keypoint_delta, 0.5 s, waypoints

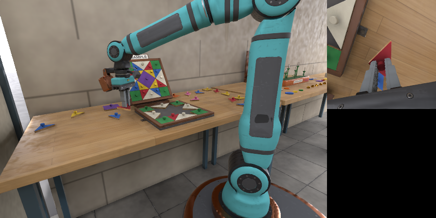R -179 199 749, 0 100 0, -38 0 -92, 15. Camera 286, -1 29 96, 100 4 0

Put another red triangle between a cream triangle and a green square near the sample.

R606514576490500498510500502
